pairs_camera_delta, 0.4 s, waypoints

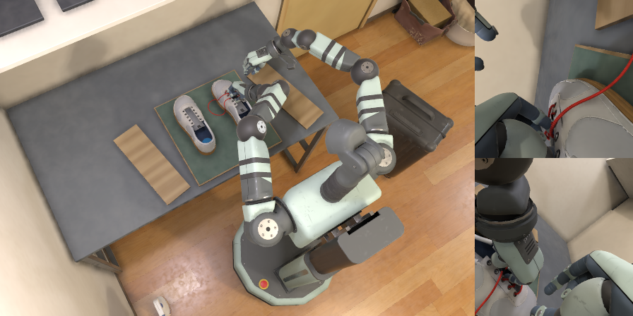R 47 -325 1543, -34 44 83, -90 12 -42, 9, tips 13 24 105, 13 53 105, 5 37 63, -8 34 56. L -18 -235 1596, -51 45 73, 43 87 -24, 2, tips 12 -29 105, 13 -49 105, 5 -37 62, -8 -34 56. Base. Camera 2260, 6 -35 -94

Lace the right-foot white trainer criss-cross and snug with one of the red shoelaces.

R: position x=+0 y=+0 z=+0 grip=-1 thumb thumb_x=+0 thumb_y=+0 thumb_z=+0 index index_x=+0 index_y=-1 index_z=+0 middle middle_x=+0 middle_y=+0 middle_z=+0 ring ring_x=+0 ring_y=+0 ring_z=+0 | L: position x=+0 y=+1 z=+1 rotation rx=-0.1 ry=+0.2 rz=-0.1 grip=-2 thumb thumb_x=+0 thumb_y=-6 thumb_z=+0 index index_x=+0 index_y=+3 index_z=+1 middle middle_x=+0 middle_y=+0 middle_z=-1 ring ring_x=+0 ring_y=+0 ring_z=+0 | base forward=+0 left=+0 turn_left=+0.0
